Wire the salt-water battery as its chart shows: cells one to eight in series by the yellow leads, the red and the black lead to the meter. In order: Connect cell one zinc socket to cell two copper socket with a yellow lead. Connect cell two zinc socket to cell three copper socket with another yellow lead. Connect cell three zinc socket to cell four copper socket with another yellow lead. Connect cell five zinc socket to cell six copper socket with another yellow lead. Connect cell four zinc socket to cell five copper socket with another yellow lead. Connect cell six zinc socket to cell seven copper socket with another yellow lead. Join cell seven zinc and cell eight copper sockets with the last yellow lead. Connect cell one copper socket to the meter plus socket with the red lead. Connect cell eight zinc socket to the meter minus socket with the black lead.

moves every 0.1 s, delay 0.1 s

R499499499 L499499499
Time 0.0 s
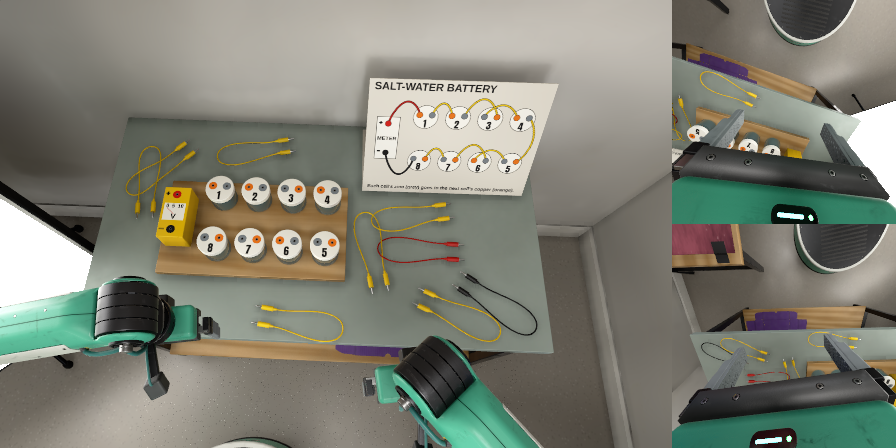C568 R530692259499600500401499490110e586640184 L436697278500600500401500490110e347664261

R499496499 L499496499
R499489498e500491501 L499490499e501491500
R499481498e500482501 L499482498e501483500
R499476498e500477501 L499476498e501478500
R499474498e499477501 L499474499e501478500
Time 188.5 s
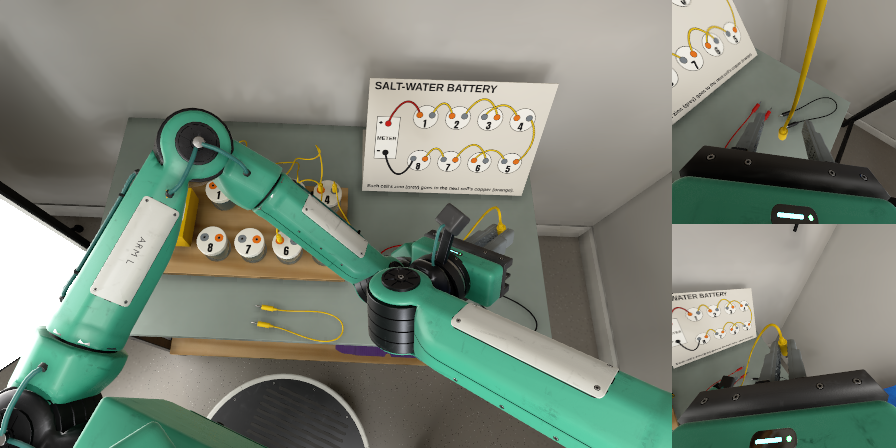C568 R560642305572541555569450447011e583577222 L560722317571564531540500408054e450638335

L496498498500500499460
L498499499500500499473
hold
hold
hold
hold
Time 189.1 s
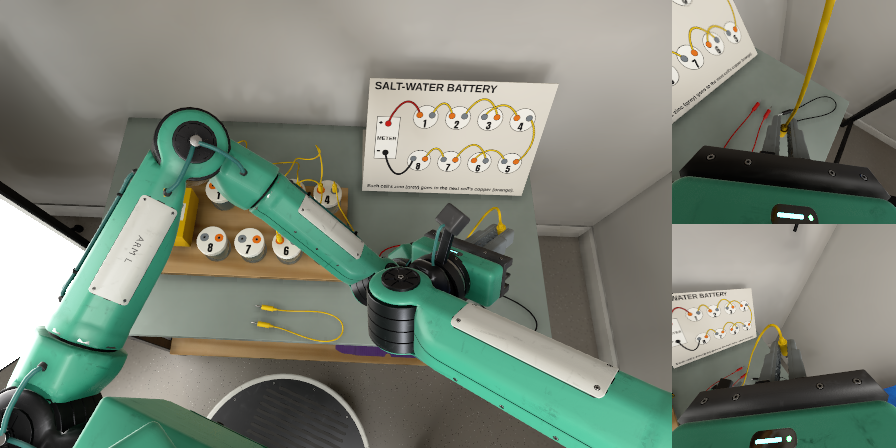C568 R560642305572541555569450447011e583577222 L559722316571563531540500408011e449638335

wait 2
B499500502
B495499512
B489497527
B483496541
B478495553
B475494563
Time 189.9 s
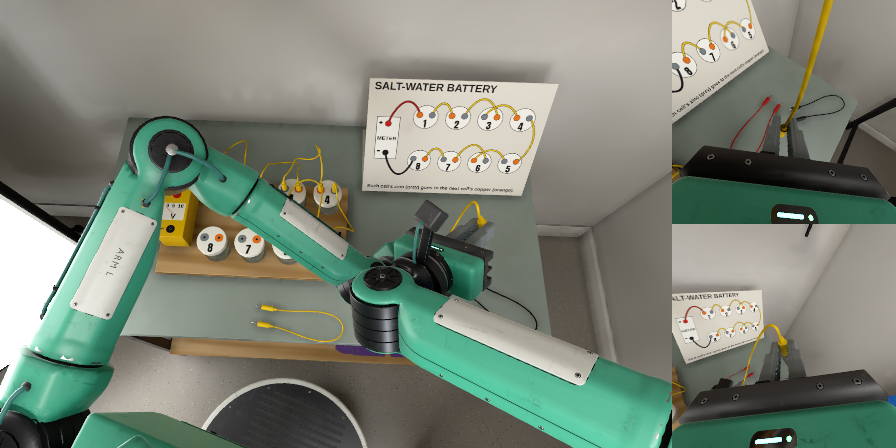C568 R549642309567542562574450454011e579577229 L547722319568563537549500413011e432638325

B473493568
B473492569
B474493566
B476494559
B480495549
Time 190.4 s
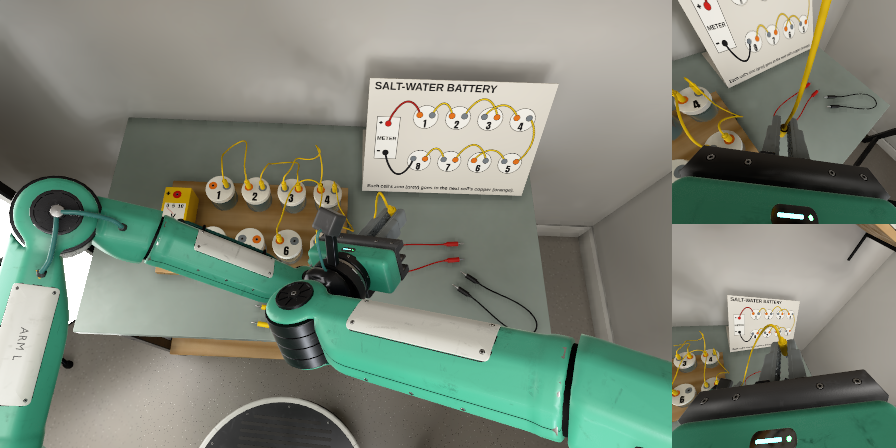C568 R518642312549541577583450474011e567577243 L514722322556563553569500428011e401638300

B486496535
B492498520
hold
hold
hold
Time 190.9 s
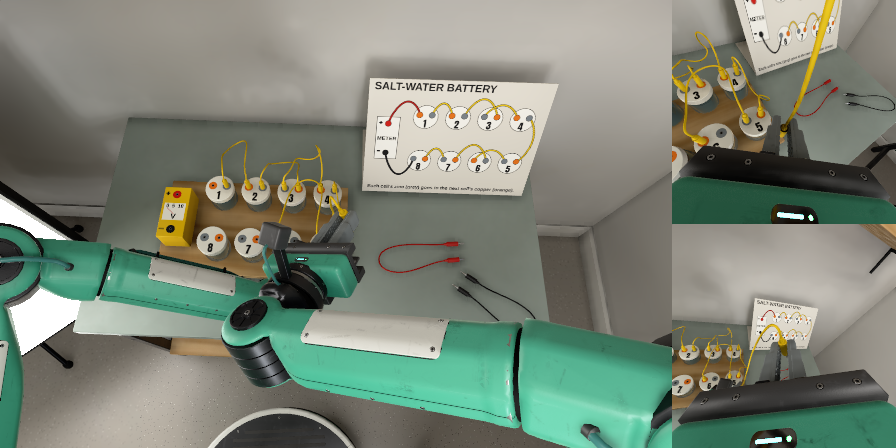C568 R507642312542541581585450482011e564577247 L502722321551563558575499434011e394638291

L499498498
hold
hold
hold
hold
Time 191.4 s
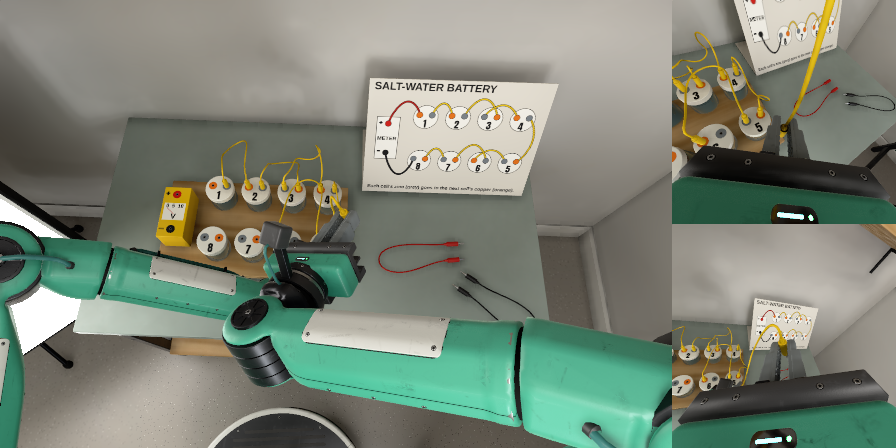C568 R507642311542541581585450482011e564577246 L502721321551563558575500434011e394638291

R499507503501501502500 L493497502
R499518508501502504500 L485494506
R499533516501503506500 L472494514e476492497
R499545523503504508500 L460496521499499501500e462496495
R500552526503505510500e491529539 L453497525e453507494
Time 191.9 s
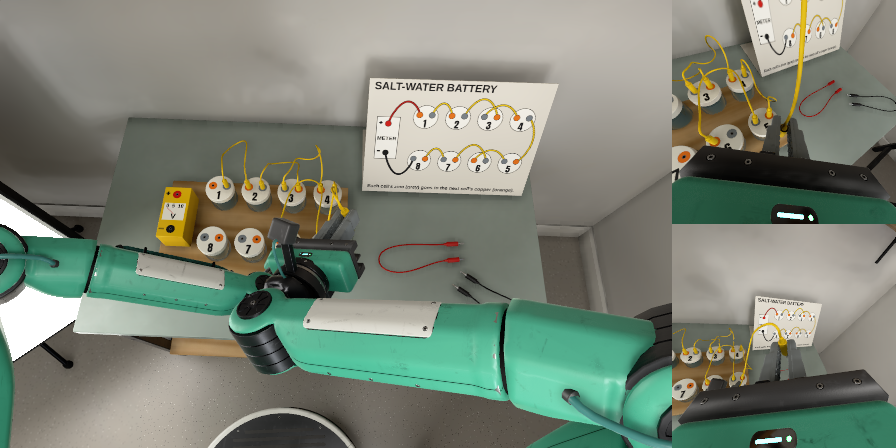C568 R508653317542543580587457477011e561583258 L493720326551563558575500434011e383636290

R500554526503505511500e499541542 L451499526e450514492
R500550527504505511500e505550541 L452502524500499500500e455513490
R502548528505505512500e503547534 L454506521500498501500e459516489
R502541529505506512500 L459511517e468515490
R501535530505506512500 L466518511e473522491
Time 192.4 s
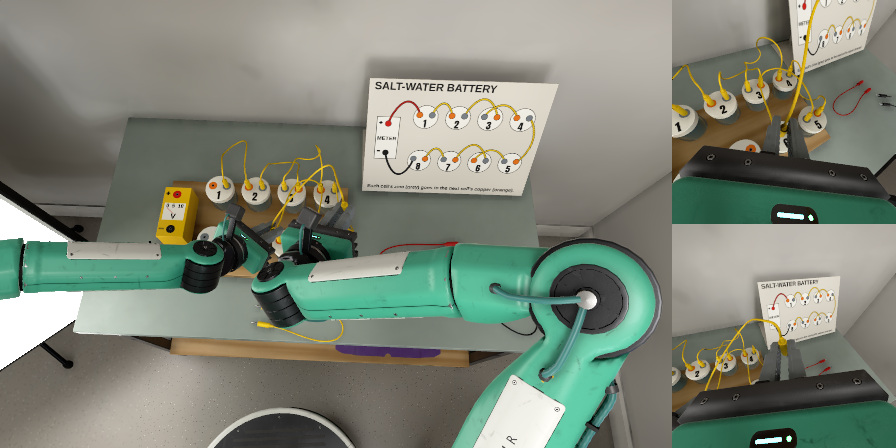C568 R508679332542546579591475466011e561602274 L470721339549565559577500436011e363642286

R501530531506506512500 L477522506e482529494
R501527530506505511500 L487522503500499500500e490527497
R502520522504504508500 L495518500e498518500
R501512513503502505500e499510505 L499510499e501511501
R500504505502501503500e500509503 L501505498e502506501
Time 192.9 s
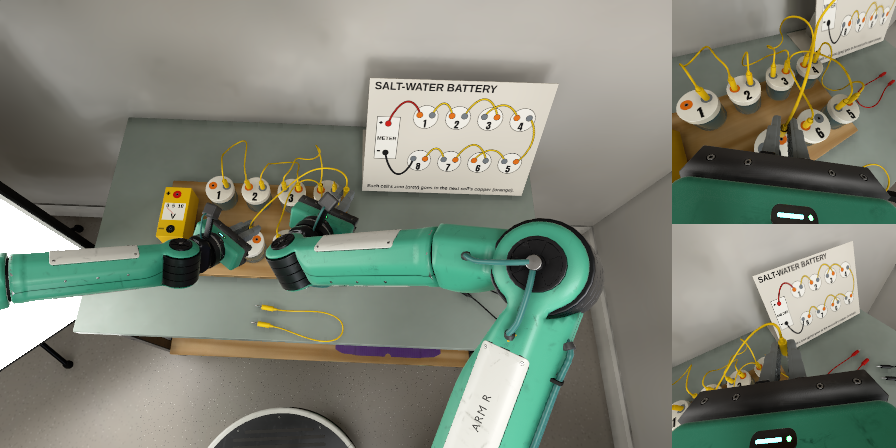C568 R509696348541547578589497455011e559617283 L458732343548565559577500437011e354654282

Le502501501
L500499498
hold
L500500499
R500499499 L501502499
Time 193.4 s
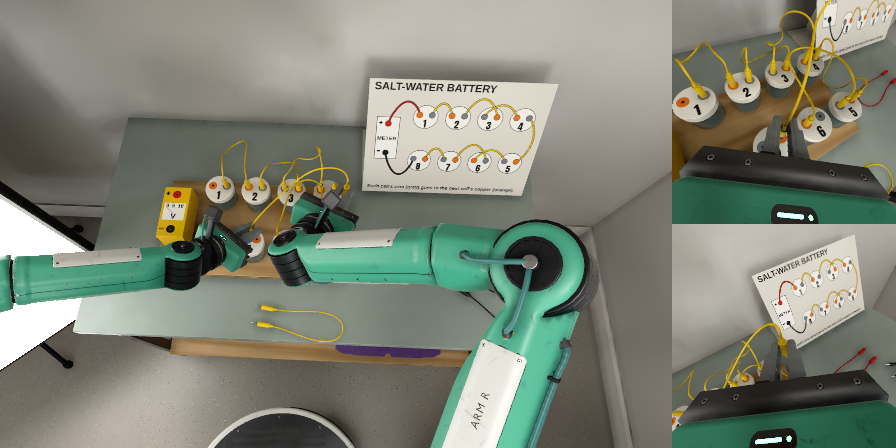C568 R509698350541546579589500454011e560619284 L459733342548565559577500437011e354655282

L502505498
L501507498
L500507498
L500506498
L500505499
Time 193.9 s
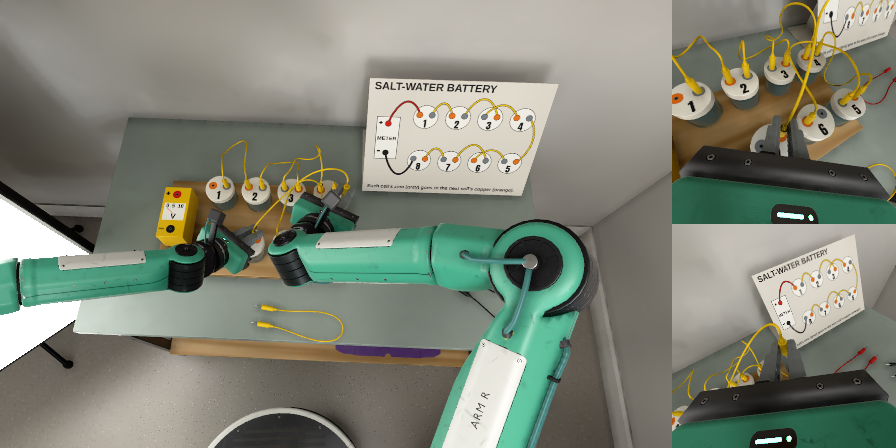C568 R509698350541546579589500454011e560619284 L459737342548565559577500437011e354659282

hold
hold
hold
L500505499
L500509499e502511500
L499511499e499516498
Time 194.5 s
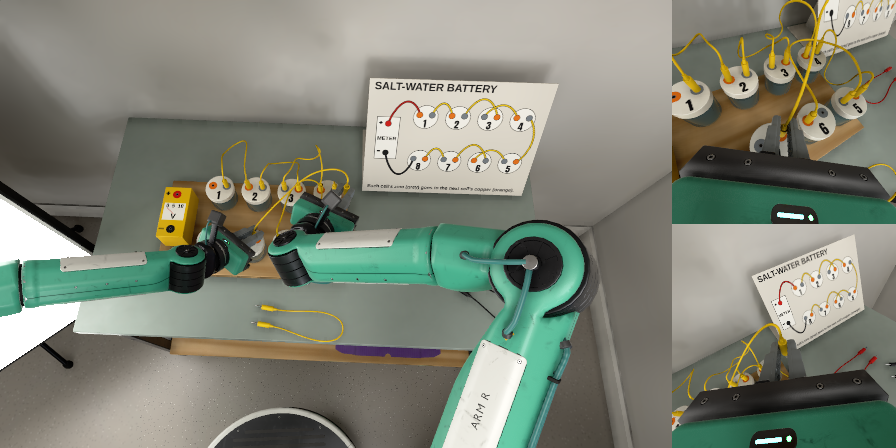C568 R509698350541546579589500454011e560619284 L459738342548565559577500437011e354660282

L499512499e499515498
L499511499499500501500e503512500
hold
hold
L499503499
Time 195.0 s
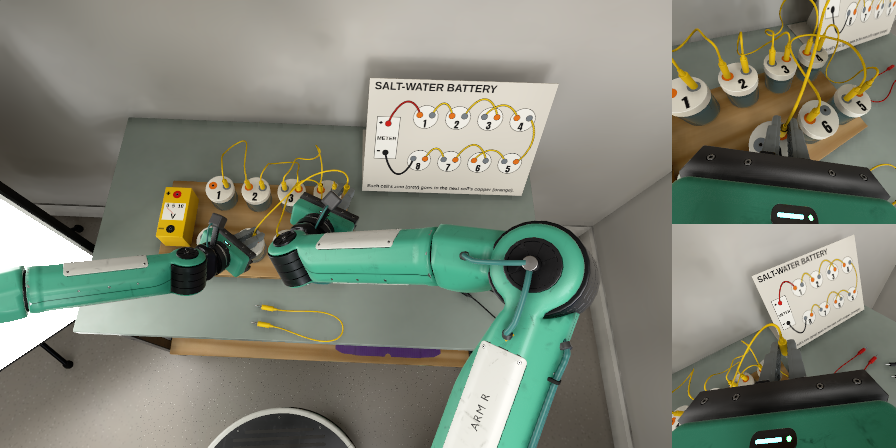C568 R509697350541546579589500454011e560619284 L459740342549564559577500436011e353666281

L499499499
L499498499
hold
hold
L499498499500500500510
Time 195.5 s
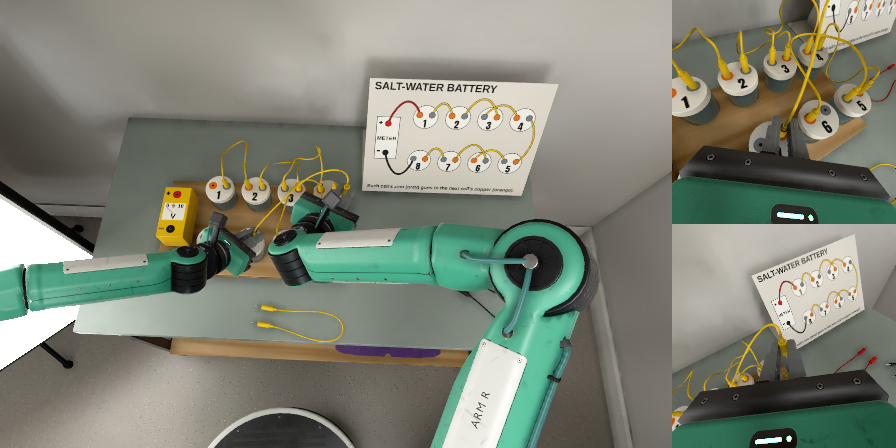C568 R510698350541546579589500454011e560619284 L459740342548565559577500436011e353665281

R500499499 L499498499500500500508
L500498498
hold
L500498498
L498497497
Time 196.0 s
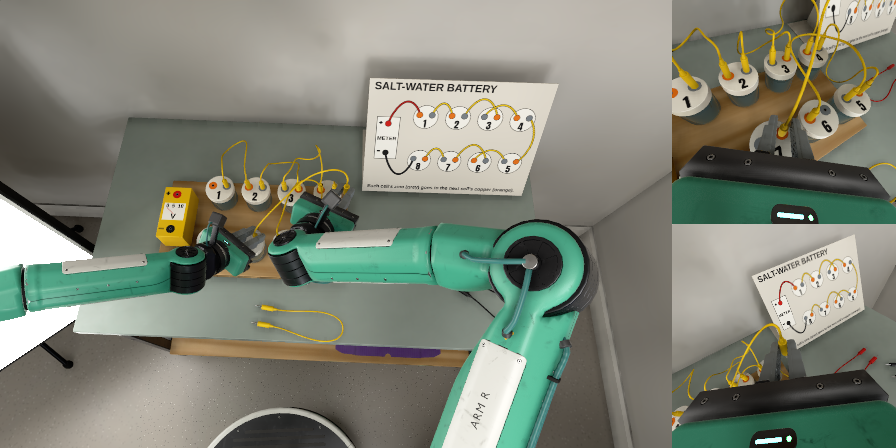C568 R509698350541546579589500454011e560619284 L459740342548565559577500436019e353664281

L493492493500500500503
L487484488
R496501498500499500500 L478476486500498500500e480482490
R490505498500498500500 L469472489500495500500e475479486
R480512499500496500500 L459476495500488500506e472487482
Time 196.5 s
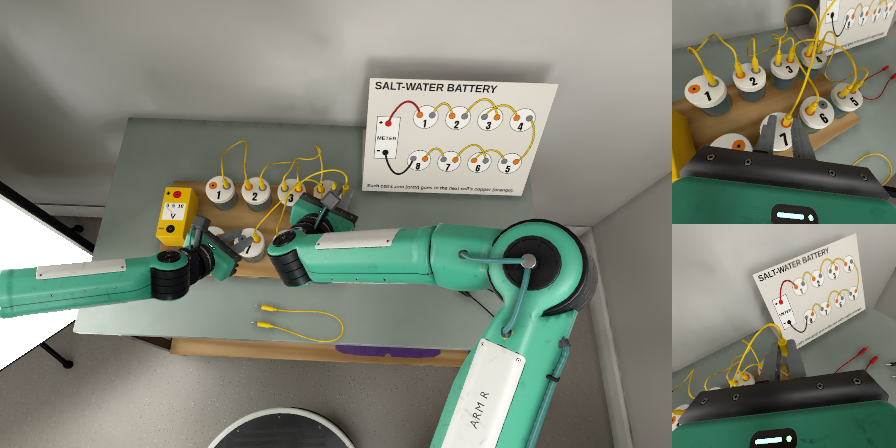C568 R508698350540546579589500455011e559620284 L451732337547565560579500438022e346660278

R468520499500494500500 L450484502500480500500e475496482
R460525499500493500500 L451491506500477500500
R457527498500492500500e467521516 L460495506500480500500
R460528496500492500500e469520514 L474496504500486500500
R467530493500493500500e473523512 L487498502500492501500
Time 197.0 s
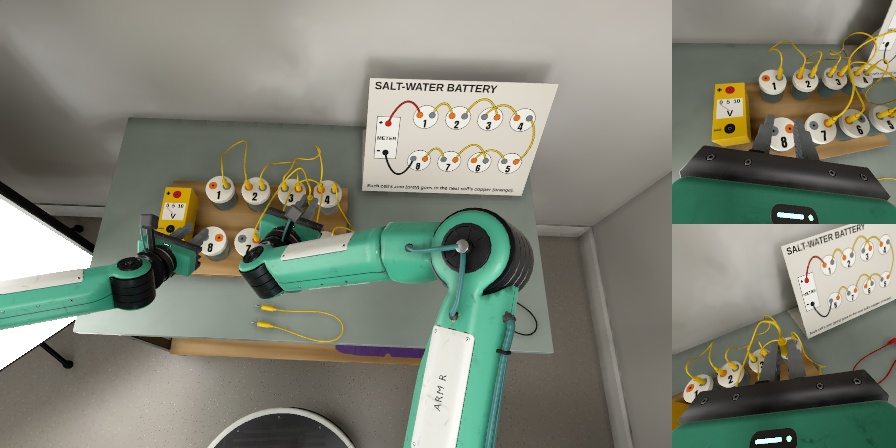C568 R487713349529546584594499467011e543630292 L427725339523565572595499470028e332657268

R478530489500495501500e479524509 L497499500500497501503
R489531484e486524507
R497530482e490523505
R499527485
R500521490
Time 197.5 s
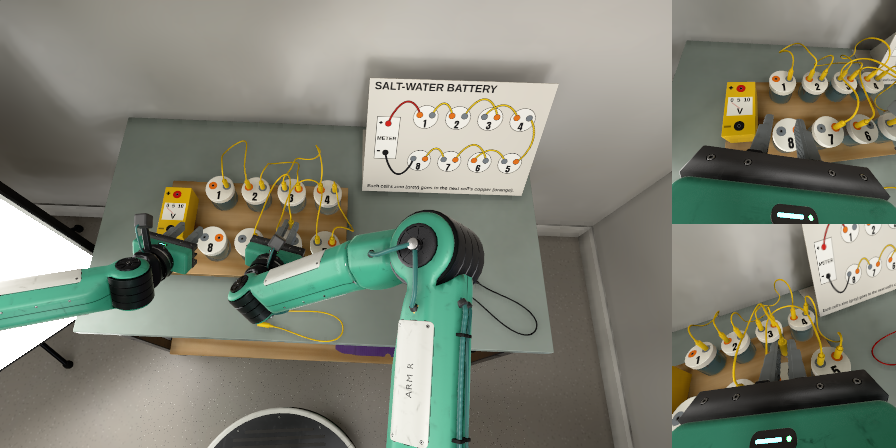C568 R480730342525547585596500471011e535642296 L426725339520565573596500473031e332657268

R500514494
R501507497
R501502498
hold
hold
hold
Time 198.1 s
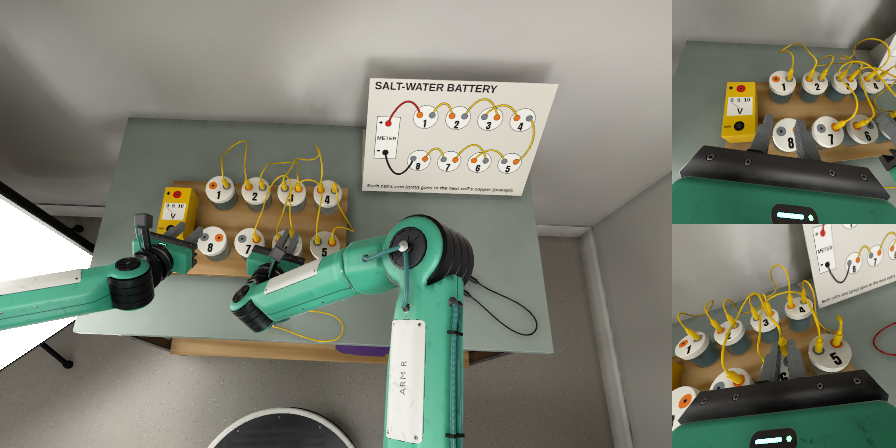C568 R480734341525547585596500471011e534645296 L426725339520565573596500473031e332657268

hold
R502499500 L501499499
L502499499
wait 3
R501501498
R501503498
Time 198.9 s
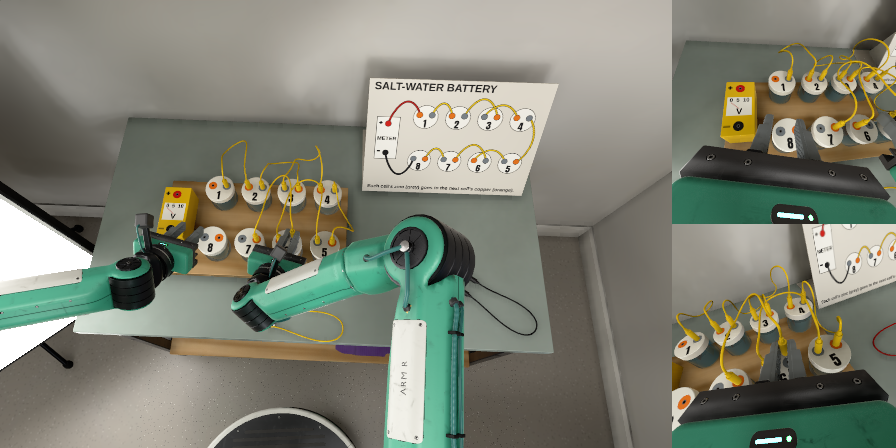C568 R480734341525547585596500471011e534645296 L426725339520565573596500473031e333657268

R501505498
R500506498
R500507498
R501506499
R501505499
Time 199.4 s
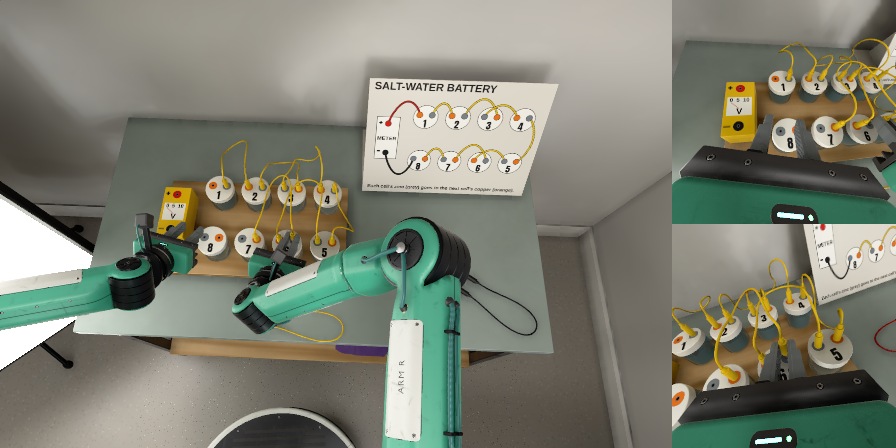C568 R480738341526547585596500471011e533649297 L426725339520565573596500473031e333657268

R501503499
hold
hold
R501505499e498503500
R501509499e496505501
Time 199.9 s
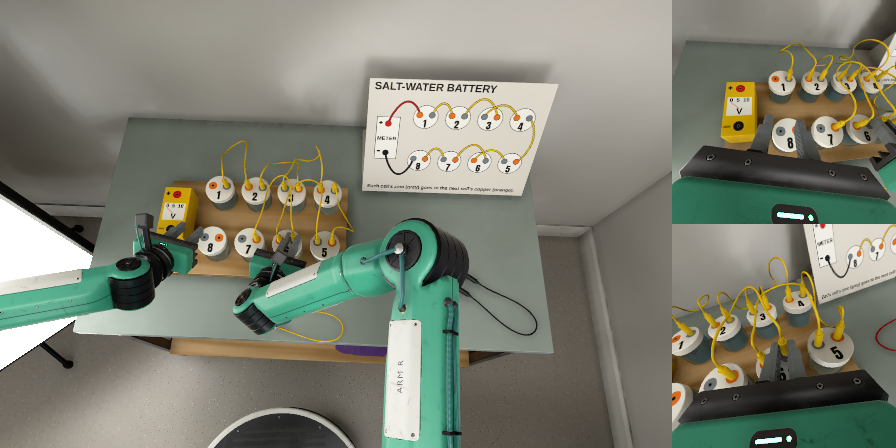C568 R481739341526546585596500471011e533650297 L426725339520565573596500473031e333658268

R501510499
R501510499 L501499500
R501510499
hold
hold
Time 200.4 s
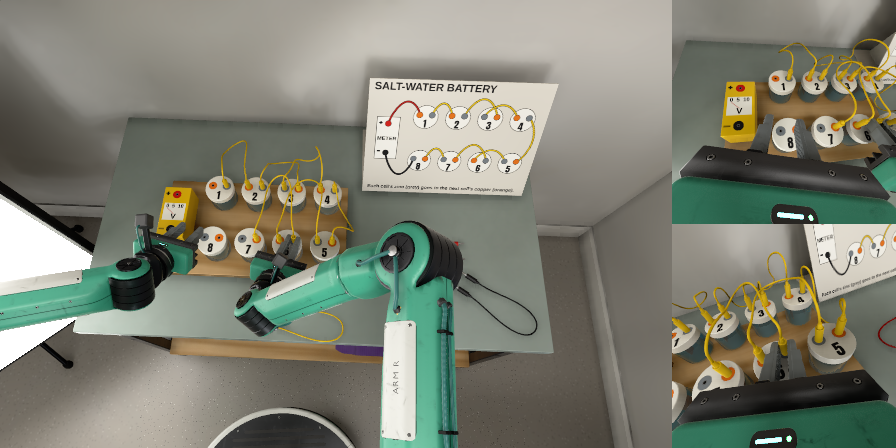C568 R481741341526545585596500471011e532652297 L426725339520565573596500473031e333657268

hold
R501502499
R501499499
R501498499
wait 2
R501498499500500500510
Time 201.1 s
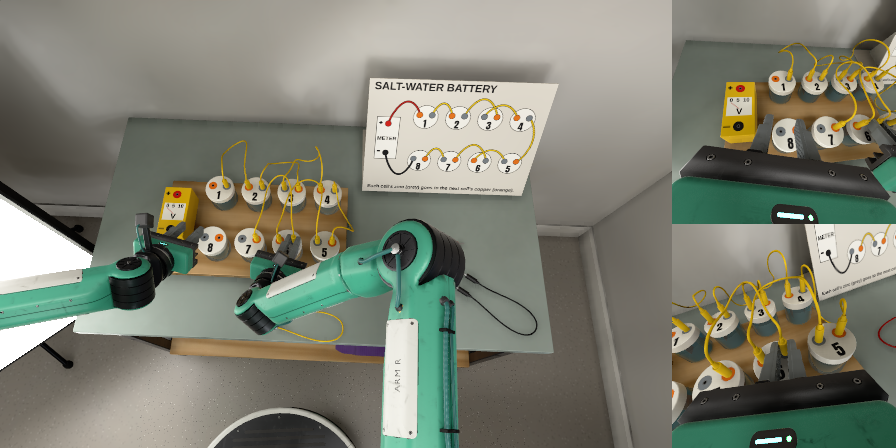C568 R481741341525547585596500471011e532651297 L426725339520565573596500473031e333657268

R501498499500500500508
hold
hold
R500499498 L504498500498501500500
R499498495 L511495502495502501500
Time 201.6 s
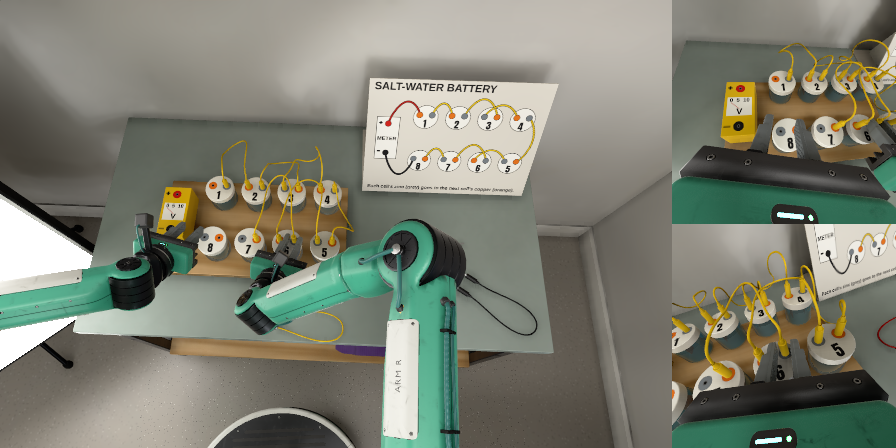C568 R481741341525547585596500471019e533651297 L426725339521566572596500473031e333657268

R498494491500500500503 L523490506490504504500
R497486486 L536484511483507507500
R498474484e501481499 L546480514478508509500
R498461486e503472497 L550478515476509510500
R497453487e508468496 L552477514475509510500
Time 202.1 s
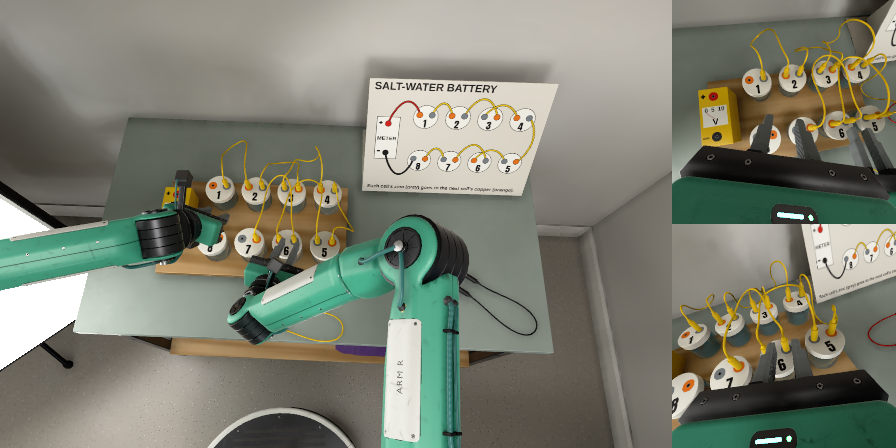C568 R479730334525547585596500472022e533643296 L446717347518588544592501460031e357641283

R497451486500499500500e510467494 L552477514475509511500
R495460480499498500506e505473494 L548482508477512512500
R491479468498497501500e498486497 L538492497480515512500
R486493458497496501510e491497501 L524501484483519512500
R483504450495495501500e484507503 L511513470486525512500
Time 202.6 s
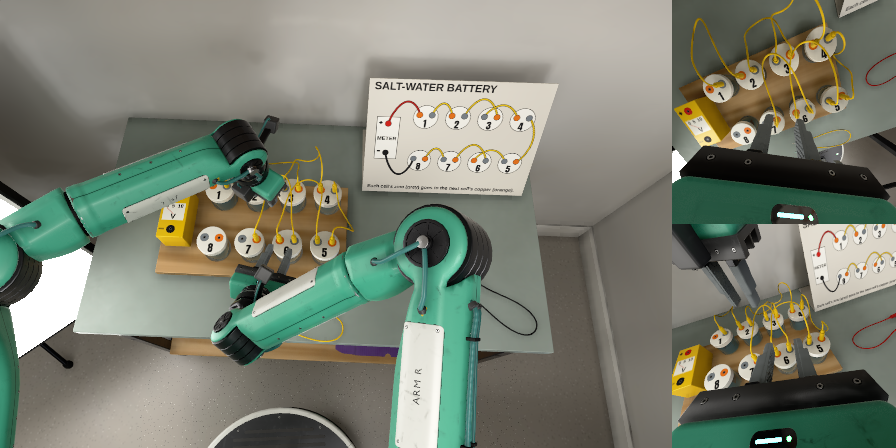C568 R474714319520550584597500477035e534631294 L469711348501600501578500437031e394641292

R482510446495495501507e480513505 L501522460489529512500
R482511446495494501500e475516504 L497526456491530512500
R482511446495494501507e472518504 L497526455493530513500
R482511446494495501500e469521503 L498525455494530514500
R483510449494495500505 L498526455495530515500
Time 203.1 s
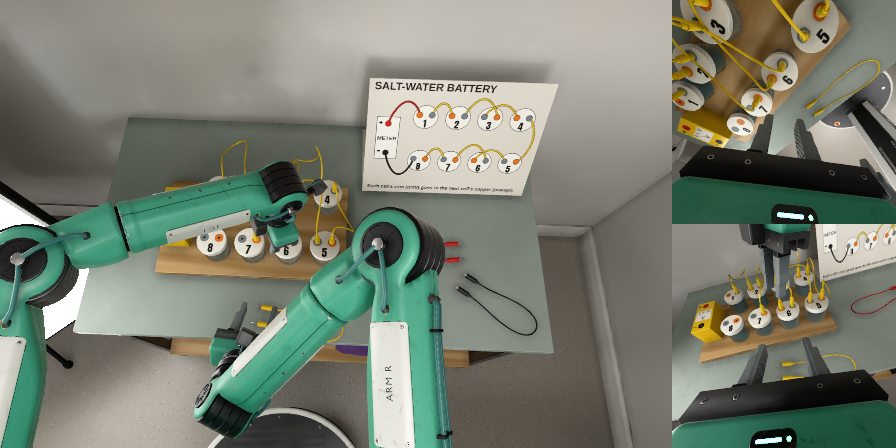C568 R465719293511558581599500486049e523638296 L469723327476597491536500407031e401644292

R486509456496495500500e468517499 L498526456497530515500
R490507467497496500500e472507497 L497527459499527514500
R494504480498498500500e484503498 L497529466500522511500
R497501491e496502500 L496530478500515508500
Re500500500 L496532490501507504500
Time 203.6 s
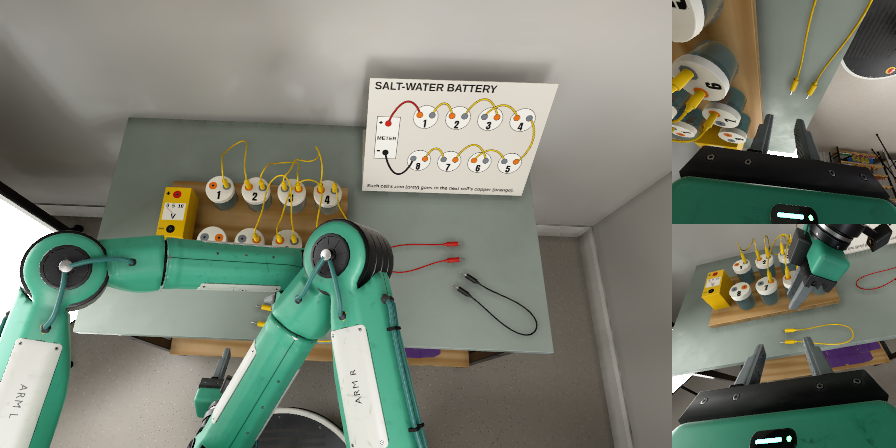C568 R460723274506563578600500493054e506645296 L467741305451587507485500401031e413649291

L496527497501502501500
L497518499500501500500
L498510499
hold
hold
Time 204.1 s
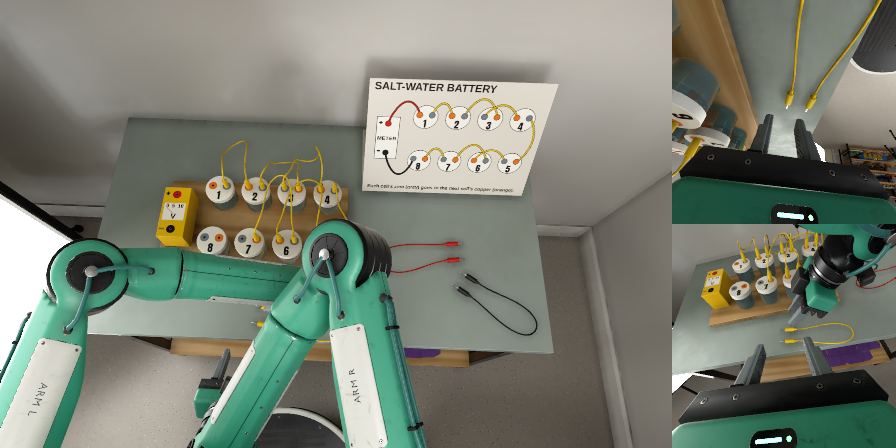C568 R460723275506563578600500493054e506645296 L466750305450586509482500402031e414654291

L500499499
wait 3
R499500499 L499499499
hold
hold
R499499499
hold
L499500499
L498506499
L496514498
